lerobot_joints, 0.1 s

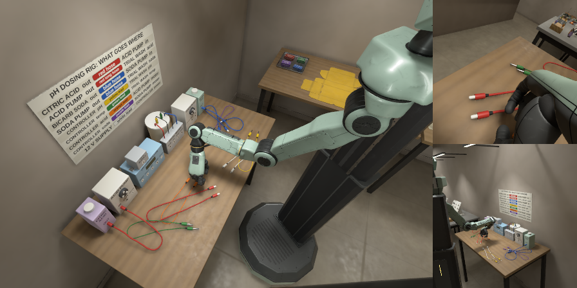R joints 56 29 63 31 -107 -90, 424 -354 927, -21 9 -97, 72 69 -9, 11, tips 22 35 129, 23 78 130, 8 52 89, -13 48 80. Torso joints 806. Base. Camera 721 184 1976, -34 -52 -78, -85 52 3
{"j1.pos": 56.2, "j2.pos": 28.7, "j3.pos": 63.4, "j4.pos": 30.9, "j5.pos": -106.9, "j6.pos": -90.1, "grip.pos": 10, "thumb_x.pos": 22.2, "thumb_y.pos": 34.9, "thumb_z.pos": 128.8, "index_x.pos": 23.4, "index_y.pos": 78.4, "index_z.pos": 130.4, "middle_x.pos": 7.8, "middle_y.pos": 52.3, "middle_z.pos": 89.4, "ring_x.pos": -13.5, "ring_y.pos": 48.2, "ring_z.pos": 79.7, "t1.pos": 806.3, "forward.pos": 0.0, "left.pos": 0.0, "turn_left.pos": 0.0}

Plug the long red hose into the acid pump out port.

{"j1.pos": 52.2, "j2.pos": 31.3, "j3.pos": 57.2, "j4.pos": 28.2, "j5.pos": -107.8, "j6.pos": -100.2, "grip.pos": 10, "thumb_x.pos": 21.9, "thumb_y.pos": 34.2, "thumb_z.pos": 128.6, "index_x.pos": 23.4, "index_y.pos": 78.1, "index_z.pos": 130.3, "middle_x.pos": 8.2, "middle_y.pos": 52.7, "middle_z.pos": 89.1, "ring_x.pos": -13.5, "ring_y.pos": 48.2, "ring_z.pos": 79.8, "t1.pos": 806.3, "forward.pos": 0.0, "left.pos": 0.0, "turn_left.pos": 0.0}
